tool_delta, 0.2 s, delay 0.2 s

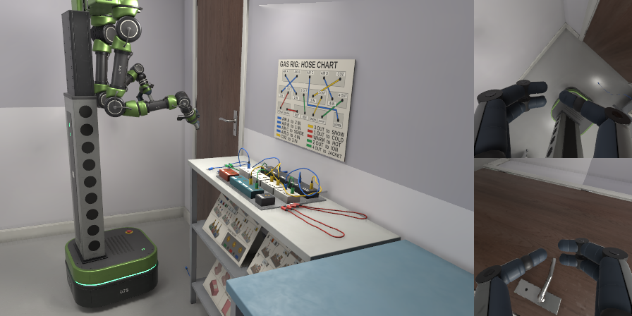R -221 313 2154, 20 29 94, -27 -90 34, 16, tips 0 -17 130, 12 15 131, -12 16 131. L -610 275 2502, -9 94 33, 87 24 -44, 16, tips 0 17 130, 12 -16 131, -12 -16 130. Base. Camera 1334, 1 24 97, 100 -3 0

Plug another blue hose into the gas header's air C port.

R549461534503532456499t500500500i500500500m500500500 L500500500500500500501t500500500i500501500m500501500 B500500500
